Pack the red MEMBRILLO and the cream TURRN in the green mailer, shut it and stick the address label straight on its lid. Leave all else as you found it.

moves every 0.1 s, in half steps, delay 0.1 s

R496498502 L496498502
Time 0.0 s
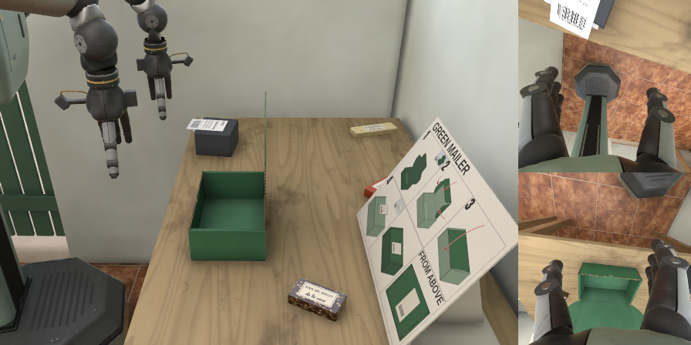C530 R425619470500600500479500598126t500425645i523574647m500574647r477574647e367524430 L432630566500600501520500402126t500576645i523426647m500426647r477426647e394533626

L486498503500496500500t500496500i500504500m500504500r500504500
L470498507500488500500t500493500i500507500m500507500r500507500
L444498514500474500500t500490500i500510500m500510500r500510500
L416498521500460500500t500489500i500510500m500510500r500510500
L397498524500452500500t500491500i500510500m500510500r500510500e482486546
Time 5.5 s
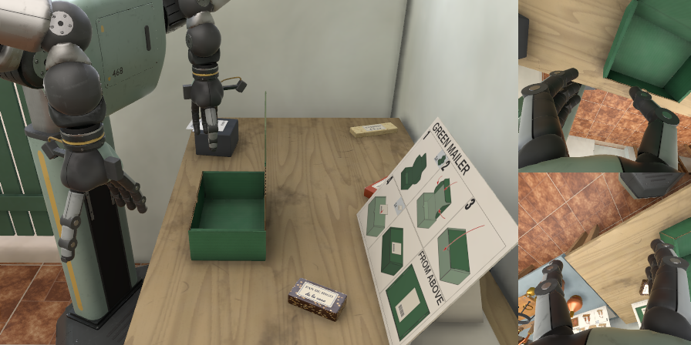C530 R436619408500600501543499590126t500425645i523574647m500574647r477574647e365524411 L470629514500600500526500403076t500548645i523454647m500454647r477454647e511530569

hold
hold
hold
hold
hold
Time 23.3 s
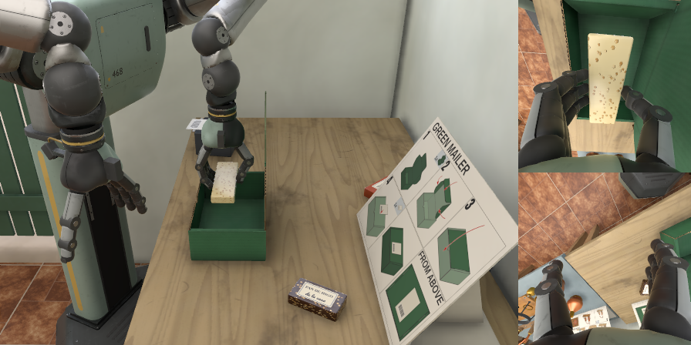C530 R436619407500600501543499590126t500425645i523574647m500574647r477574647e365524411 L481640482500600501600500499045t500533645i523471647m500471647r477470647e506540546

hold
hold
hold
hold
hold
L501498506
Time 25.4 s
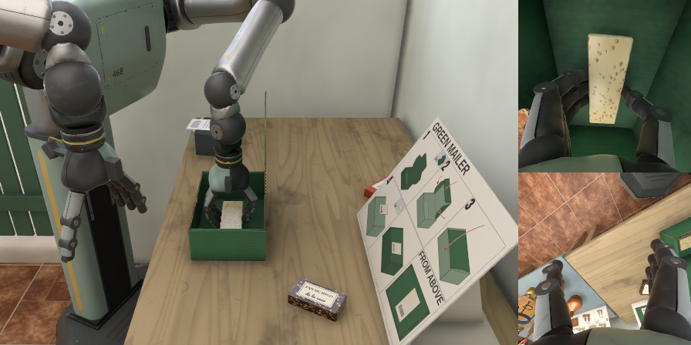C530 R436619408500600501543499590126t500425645i523574647m500574647r477574647e365524411 L484667482500600500600500500045t500533645i523471647m500471647r477470647e508556540

L498498502
hold
Lt500488498i500507499m500507499r500507499
Lt500496500i500502500m500502500r500502500
Lt500501500i500499500m500499500r500499500
hold
Li500499500m500499500r500499500
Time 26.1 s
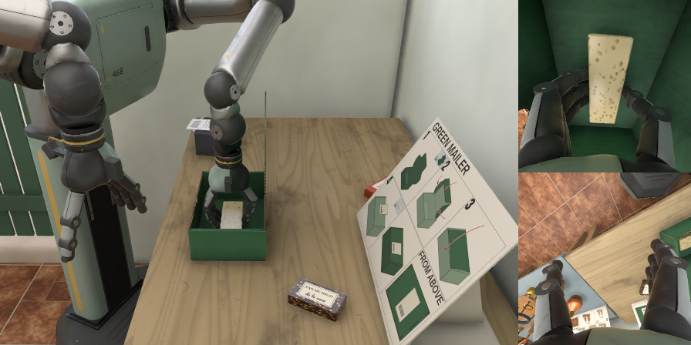C530 R436619407500600501543499590126t500425645i523574647m500574647r477574647e365524411 L484667482500600500600500500047t500534645i523470647m500470647r477470647e508556540

Lt500501500i500499500m500499500r500499500
Lt500503500i500497500m500497500r500497500
Lt500507500i500493500m500493500r500493500
Lt500509500i500490500m500490500r500490500
Lt500511500i500488500m500488500r500488500
Lt500511500i500488500m500488500r500488500
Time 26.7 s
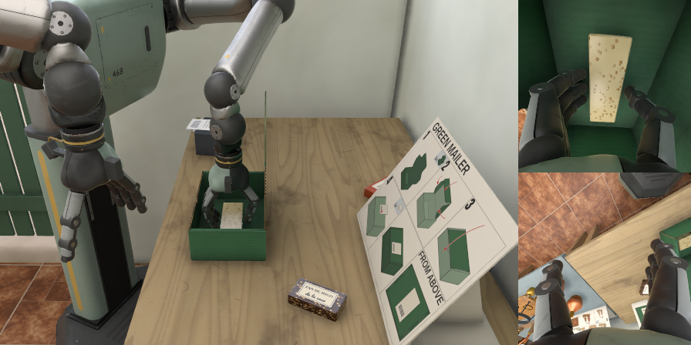C530 R436619407500600501543499590126t500425645i523574647m500574647r477574647e365524411 L484667482500600500600500500060t500540645i523463647m500463647r477463647e508556540

hold
Lt500504500
hold
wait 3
L498496502
L498488502
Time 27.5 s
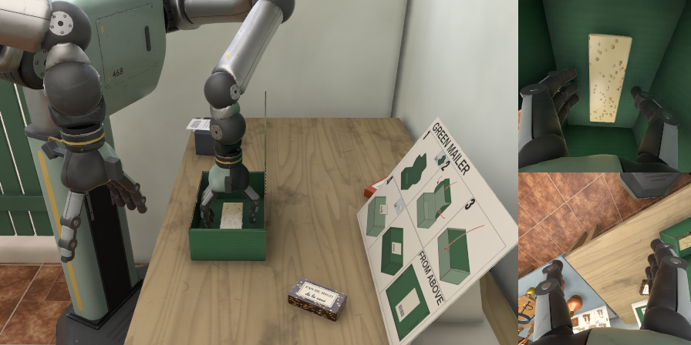C530 R436619407500600501543499590126t500425645i523574647m500574647r477574647e365524411 L484667482500600500600500500081t500550645i523451647m500451647r477451647e508556540

L500472502
L500454502
L501432504
L497416507
L496414519500504502500
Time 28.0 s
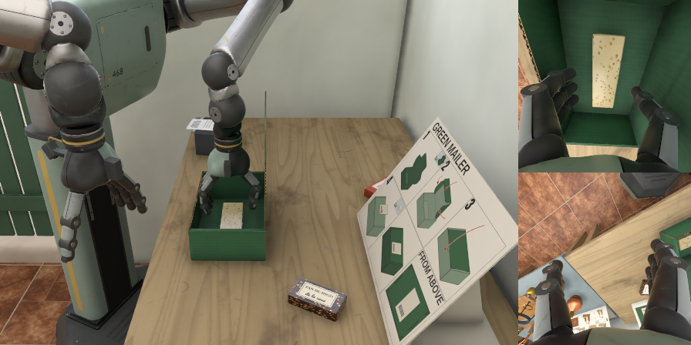C530 R436619407500600501543499590126t500425645i523574647m500574647r477574647e365524411 L484655482500600500600500500081t500550645i523451647m500451647r477451647e508550543

L493422536503506503500e502446536
L493444565505510505500
L488468588506514507500
L487484603506518507500
L486488609506518507500
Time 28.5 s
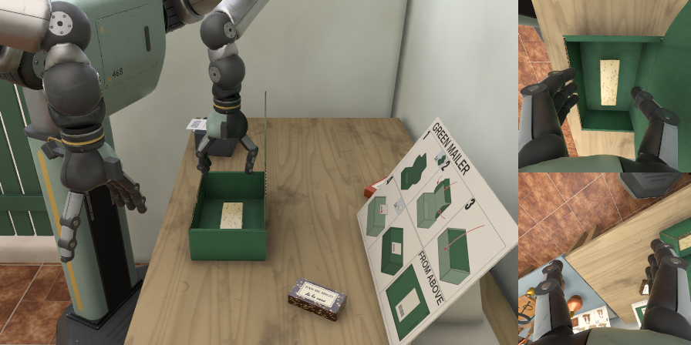C530 R436619407500600501543499590126t500425645i523574647m500574647r477574647e365524411 L481640497496600503599504490082t500550645i523451647m500451647r477451647e510538556

L485490610506518509500
L486492609506518509500e517492580
L497494609506518509500e512490585
L510494604506520507500
L533496597503520505500
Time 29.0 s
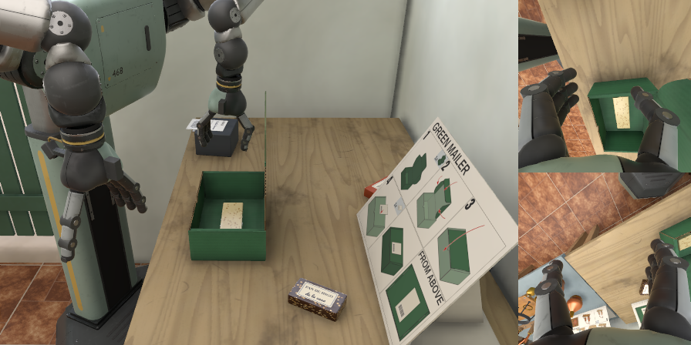C530 R436619407500600501543499590126t500425645i523574647m500574647r477574647e365524411 L479638526490599509596512474082t500550645i523451647m500451647r477451647e516536579

L554498589501518504500
L567498586498520502500
L574500580498520502500e486506599
L580500559498518500500
L587502535497518497500
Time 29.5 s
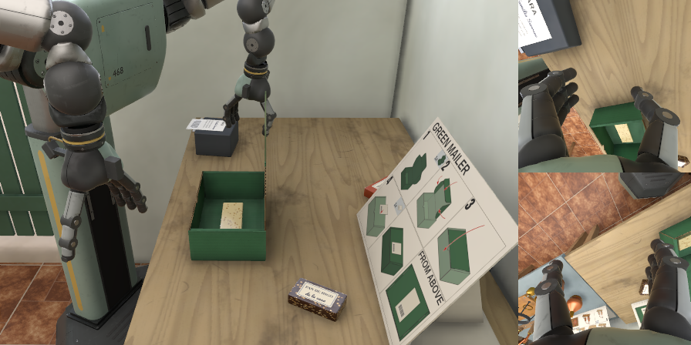C530 R436619408500600501543499590126t500425645i523574647m500574647r477574647e365524411 L495638549488599510589515456082t500550645i523451647m500451647r477451647e515538607

L595504506495518495500
L603506484494516493500
L602506472494516493500e507498476
L602506468492516493500e507498468
L601506464492514493500e512504461
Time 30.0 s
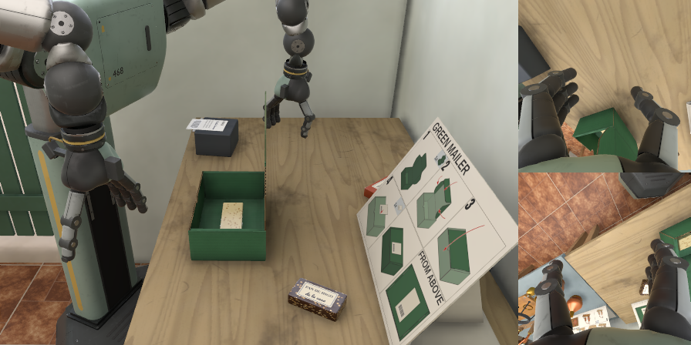C530 R437619408500600501543500590126t500425645i523574647m500574647r477574647e365524411 L523639548493600506581509442082t500550645i523451647m500451647r477451647e514540612

L598508459494512493500e514504450
L596510453495512495500
L595512449497512495500
L595512445497510495500
L593512445495510495500
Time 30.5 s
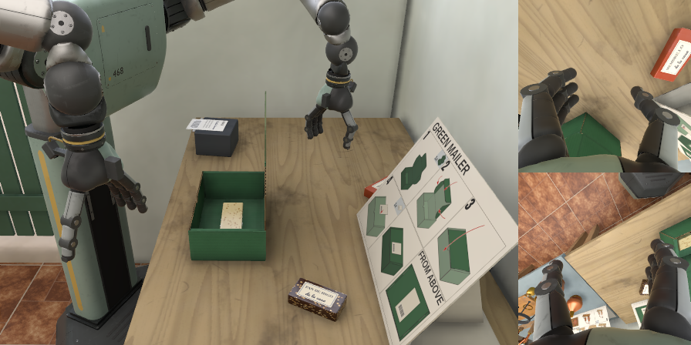C530 R437619408500600501543500590126t500425645i523574647m500574647r477574647e365524411 L550642536497600503574504433082t500550645i523451647m500451647r477451647e518542597

L593516447495510497500
L592518450497510497500
L584526453497510497500
L573534458497508497500
L553532468
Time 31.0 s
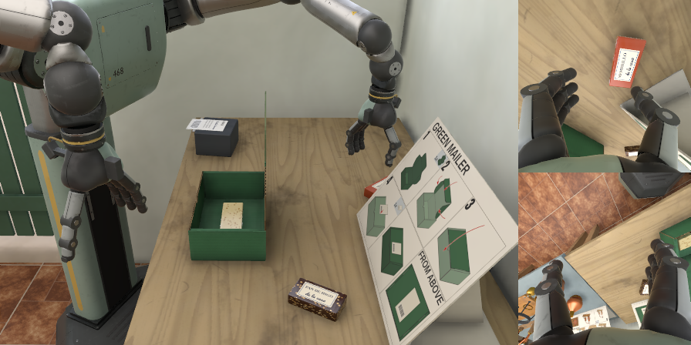C530 R436619408500600501543500590126t500425645i523574647m500574647r477574647e365524411 L575648523499600500567501426082t500550645i523451647m500451647r477451647e519551571

L532524479500502498500
L516512490
hold
hold
hold
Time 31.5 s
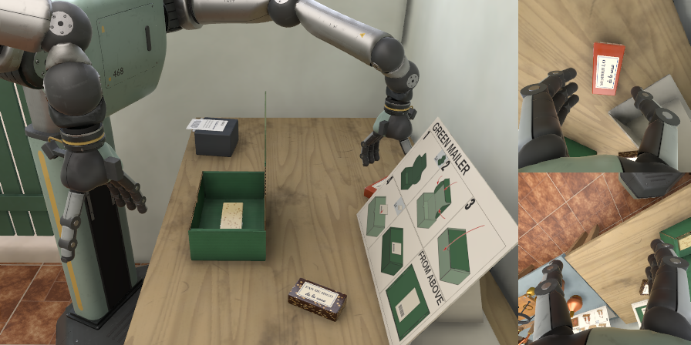C530 R436619407500600501543499590126t500425645i523574647m500574647r477574647e365524411 L582652519500600500566501425082t500550645i523451647m500451647r477451647e517561556

hold
hold
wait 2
L495498505
hold
hold
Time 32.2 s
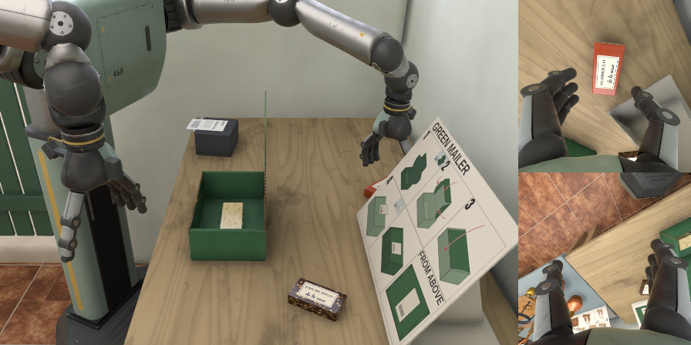C530 R436619407500600501543499590126t500425645i523574647m500574647r477574647e365524411 L582652519500600500566500425082t500550645i523451647m500451647r477451647e517561557

L497500503
hold
Lt500498500i500501500
L501512504498502500500t500495500i500504500m500504500r500504500
L505528505498504498500
L505546505500504498500i500504500e496552480
L505554505500504500500i500504500m500504500r500504500e494558473
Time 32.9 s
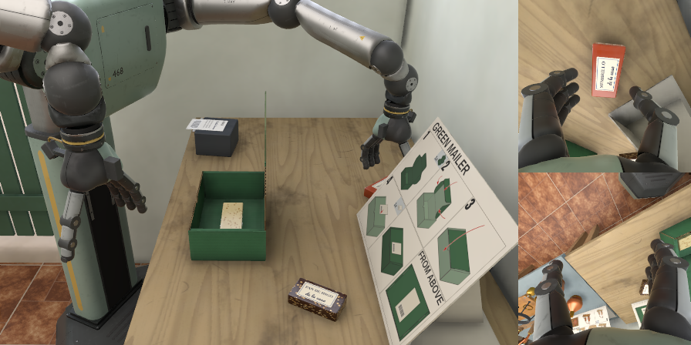C530 R436619407500600501543499590126t500425645i523574647m500574647r477574647e365524411 L582655519500600500565500424076t500547645i523454647m500454647r477454647e517563557

L501554504i500505500m500504500r500504500e491550479
L499540504t500498500i500505500m500504500r500504500e493538487
L497526503i500505500m500505500r500505500
Lt500496500i500505500m500505500r500505500
Li500505500m500505500r500505500
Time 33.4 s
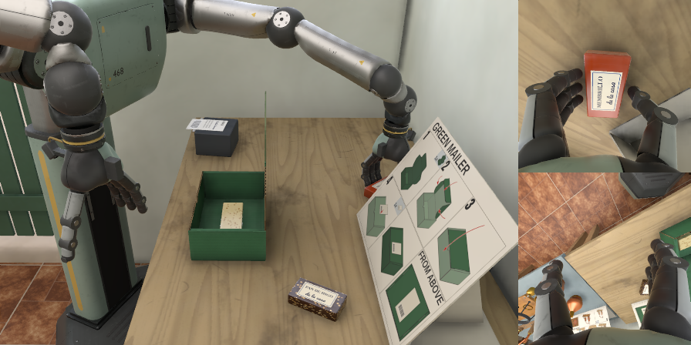C530 R436619407500600501543499590126t500425645i523574647m500574647r477574647e365524411 L583667519500600500563500423068t500545645i523460647m500459647r477459647e516574553

Lt500496500i500505500m500505500r500505500
Lt500495500i500505500m500505500r500505500
Li500501500m500505500r500505500
Lt500495500m500506500r500506500
Lt500495500m500506500r500506500
Lt500498499i500502499m500501499r500501499
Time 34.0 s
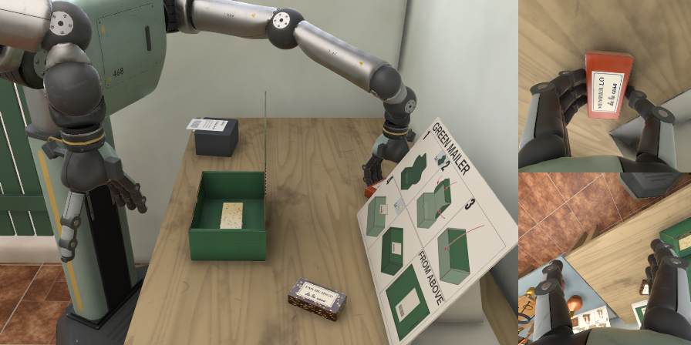C530 R436619408500600501543499590126t500425645i523574647m500574647r477574647e365524411 L584668519500600500563500423054t500539645i523466647m500467647r477467647e516574553

Lt500492498i500505499m500504499r500503499
Lt500486497i500508499m500507498r500506498
Lt500484497i500508499m500508498r500508498
Lt500484497i500508499m500509498r500509498
L497488505t500484497
L495474505
L490452508
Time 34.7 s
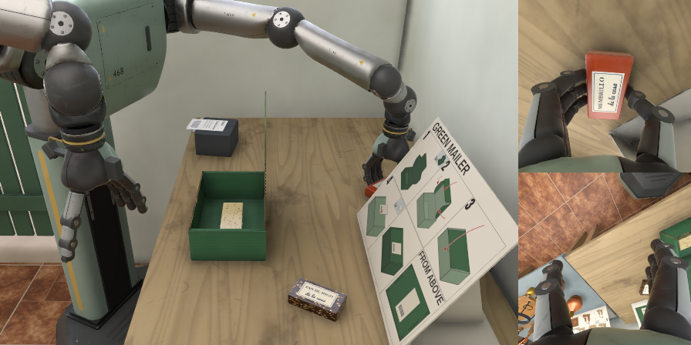C530 R437619407500600501543499590126t500425645i523574647m500574647r477574647e365524411 L584666519500600500563500423051t500537645i523468646m500468647r477468646e516573553

L478432513500498500500
L462420522500496500500
L444416532500496500500
L430430544500494502500
L417450550500494502500
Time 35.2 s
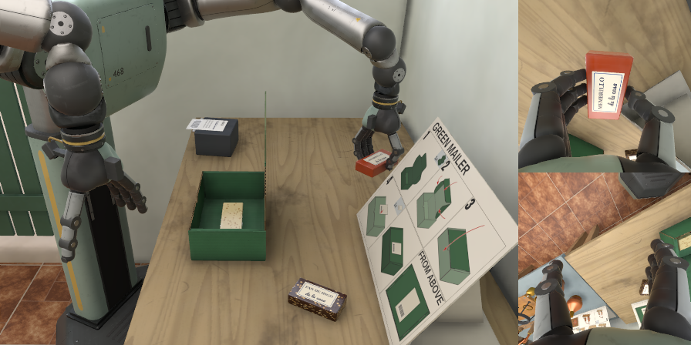C530 R436619408500600501543499590126t500425645i523574647m500574647r477574647e365524411 L574648524501600500566499425051t500537645i523468646m500468647r477469646e520555570

L407472553503494503500
L401484556503492503500
L400490558503490503500
L400492558503490505500e489492574
L399492554503492505500e487490562
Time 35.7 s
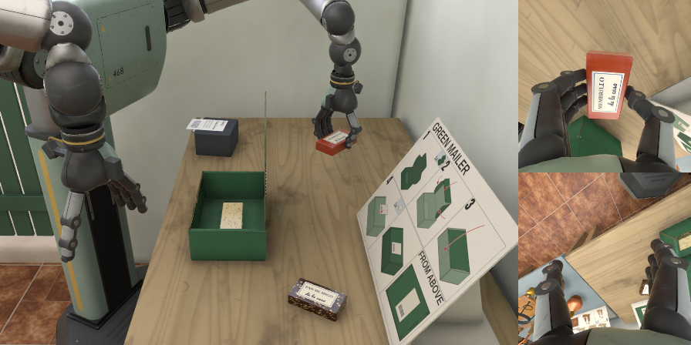C530 R436619408500600501543499590126t500425645i523574647m500574647r477574647e365524411 L549642538499600501571501430051t500537645i523468646m500468647r477469646e519547598

L397494553505490505500e483478553
L393496545506488507500e484480538
L391498537508486509500e490492529
L389498534508486509500e492498520
L390498530508486509500e495498513
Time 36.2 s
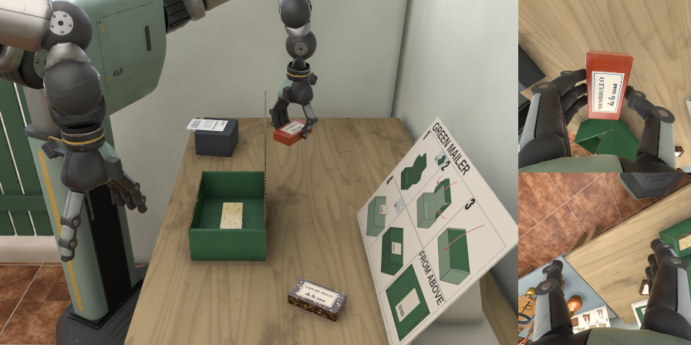C530 R436619408500600501543499590126t500425645i523574647m500574647r477574647e365524411 L520641550494600506578508438051t500537645i523468646m500468647r477469646e515543613

L393498515508484509500e502500489
L397498495508482507500e507494468
L407500467507480505500
L414500441507478503500
L420498423504478501500
